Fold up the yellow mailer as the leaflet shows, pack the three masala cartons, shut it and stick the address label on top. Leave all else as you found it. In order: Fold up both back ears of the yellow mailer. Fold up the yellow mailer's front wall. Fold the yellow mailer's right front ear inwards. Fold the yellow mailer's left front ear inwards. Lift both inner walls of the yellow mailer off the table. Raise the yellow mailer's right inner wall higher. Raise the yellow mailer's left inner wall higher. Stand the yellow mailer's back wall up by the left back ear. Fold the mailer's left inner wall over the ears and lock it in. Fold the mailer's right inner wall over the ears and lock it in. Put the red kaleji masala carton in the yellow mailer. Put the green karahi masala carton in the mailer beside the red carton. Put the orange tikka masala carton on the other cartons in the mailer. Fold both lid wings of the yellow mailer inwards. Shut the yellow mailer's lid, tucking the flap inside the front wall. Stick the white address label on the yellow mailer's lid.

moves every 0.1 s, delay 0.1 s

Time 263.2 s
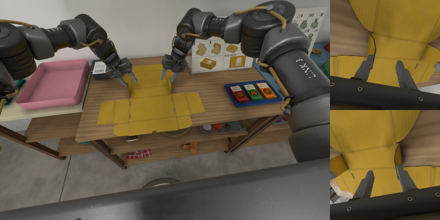C555 R502625388464593495592536513050e565543344 L459625382536593505592464514050e411544322 E492555

R482510498499500506500 L517509503501500495500
R484514498499500506500 L515513503501500495500
R486515499499500506500 L515514503501500494500
R488513499499500505500 L513513502501500494500
R489513497500500505500 L511514501501500495500
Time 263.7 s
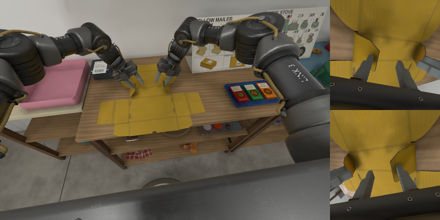C555 R494630387456590493589545513050e564550344 L467630383544589506588455513050e412550322 E492555

R490515497500500503500 L509514501
R492515499 L508515501
R495510500 L506510501
R499502500 L501503500
R506491500500500498500 L493490499500500502500
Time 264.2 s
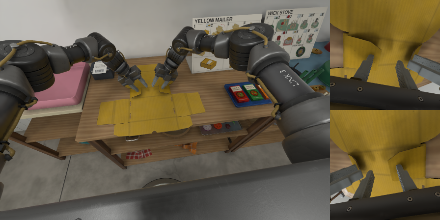C555 R491636386454588493587547513050e562554344 L470636383546588507587453513050e414555323 E492555

R513482501501500496500 L486481498499500504500
R519479503501500494500 L481479497499500506500
R523483503501500492500 L478483496499500508500
R527489504501500490500e501478499 L473490496499500510500
R529493504501500490500 L471494496498500510500
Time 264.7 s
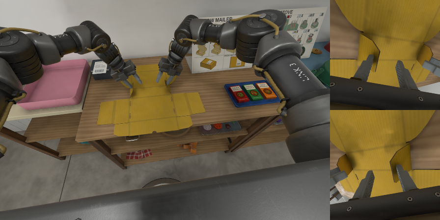C555 R501628388464593495592536513050e564545344 L460628382536593505592464513050e411546322 E492555

R525487504501500490500 L474487497498500510500e505478499
R520480503502500491500 L481480497498500509500
R511483501501500494500 L490483498499500506500
R504493499500500497500
R500500500
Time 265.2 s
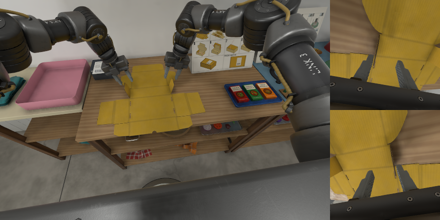C555 R509621389476597497596524514050e563537343 L452621381524597503596475514050e413537322 E492555

hold
L500500500
R502497496500500499540 L502496496500500502535
R506493490501500497540 L506491490500500506500
R511488479501504495540 L517490481499500509500
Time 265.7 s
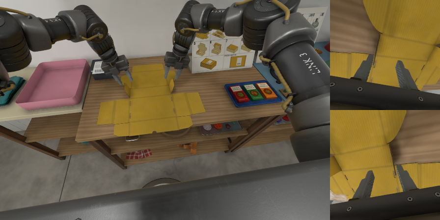C555 R510620387478597497596522514057e565535343 L453620379521598503597479514063e414535321 E492555

R514484466501511492540 L531495471498500512500
R510485457500522493539 L542504464498500512500
R501492456500532497500 L545512463498501511500
R493499456500540499500e515502499 L538524470499501509500
R490501457499542500500e506502500 L524536482499500505500
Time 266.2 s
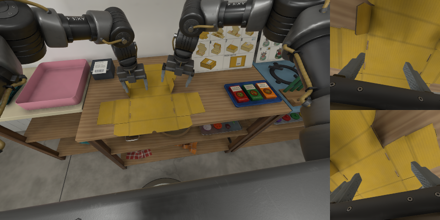C555 R512615368486599505595515472110e576531342 L471623364502600501599498514085e427534324 E492555

R489501457499542501500e497494499 L511540491499500502500
R490501457500542500500e489490499 L502533497
R490500456500542500500e478482497 L501522499500500500500
R491500455500542501500e474483497
R493507457499540501500e470490498
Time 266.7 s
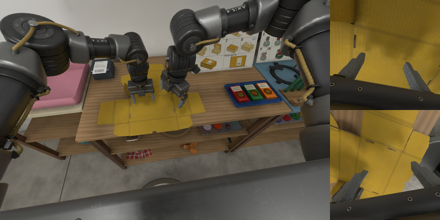C555 R508615345492599514551516415110e569525340 L474638361500600499599500514085e432543325 E492555

R494518462499536500500e465496499
R495531472499528500500e466509501
R497541485499515500500e477525505
R499542494e489532507
R501533499
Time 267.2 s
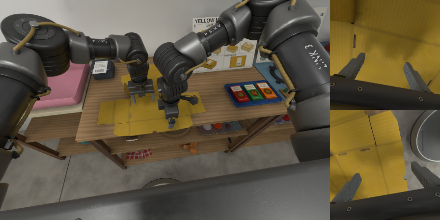C555 R506631333498599515514515402110e556532342 L475637361500600500599500514085e432543325 E492555

R501520500
hold
R499501500 L499500499
hold
hold
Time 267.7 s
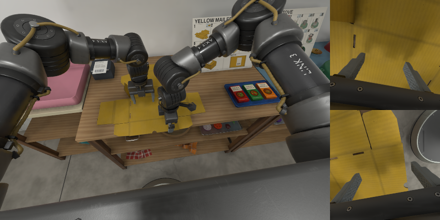C555 R506636334498599515514515402110e556537342 L474638361500600500599500514085e432543325 E492555

R500509500 L500505501
R499518500501501500500 L500511501
R499523501 L499516501
R499522501 L499518502501500500500
R499514501500500500500 L499516501
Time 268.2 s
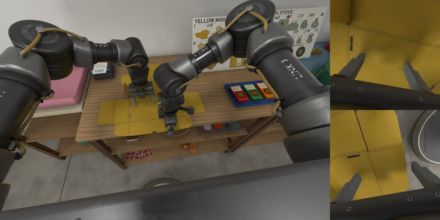C555 R505644334498599516513516402110e554544343 L474643362500600500599500514085e432547325 E492555

L500512500
R500500500 L500509500
hold
hold
hold
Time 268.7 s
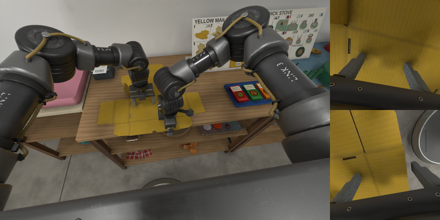C555 R505646334498599516514516402110e554545344 L474645362500600501599500514085e432548326 E492555

hold
hold
hold
R500500503
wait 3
R499501507
